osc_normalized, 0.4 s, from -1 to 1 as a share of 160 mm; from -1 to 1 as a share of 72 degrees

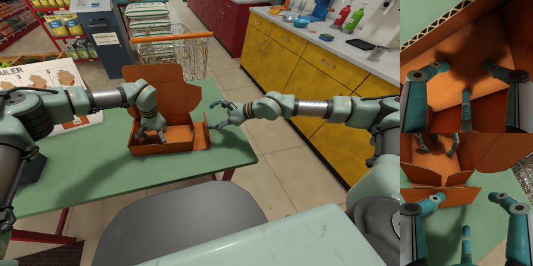R 529 -203 86, 53 59 -61, 74 -67 0, 91, tips 0 -53 147, 47 27 147, -47 27 147. L 543 58 17, 0 -1 -100, 11 99 -1, 73, tips 0 45 147, 38 -22 146, -39 -23 147. Base. Camera 97 -20 548, 62 -16 -77, -25 -97 0

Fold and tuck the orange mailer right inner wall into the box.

[-0.067, 0.027, -0.168, 0.263, 0.450, -0.198, -0.30, 0.000, 0.000, 0.000, 0.000, 0.000, 0.000, 0.000, 0.000, 0.000, 0.000, 0.000, 0.000, 0.000, 0.000, 0.000, -0.21, 0.000, 0.000, 0.000, 0.006, -0.005, 0.000, 0.000, 0.000, 0.000, 0.000, 0.000, 0.000]
